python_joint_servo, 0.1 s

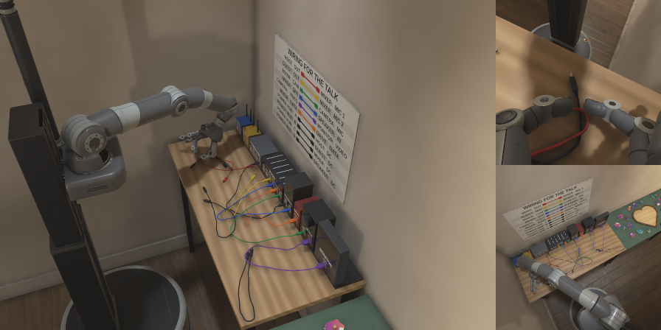R joints -26 91 11 35 -141 -118 135, 508 312 47, -66 -18 -73, -38 92 12, 12, tips 0 -18 158, 30 123 158, 0 16 160, -30 125 156. Torso joints 925. Base. Camera 155 -1349 1382, 26 72 -64, 94 -35 -1
arm.servo_j([-0.462, 1.586, 0.187, 0.617, -2.454, -2.067, 2.360])
arm.gripper.move(0.012)
arm.move_thumb(0.000, -0.018, 0.158)
arm.move_index(0.030, 0.123, 0.158)
arm.move_middle(0.000, 0.016, 0.160)
arm.move_ring(-0.030, 0.125, 0.156)
torso.move(0.925)
base.move(0.000, 0.000, 0.000)

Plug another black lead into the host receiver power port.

arm.servo_j([-0.476, 1.604, 0.184, 0.609, -2.454, -2.096, 2.352])
arm.move_index(0.030, 0.125, 0.157)
arm.move_middle(0.000, 0.017, 0.160)
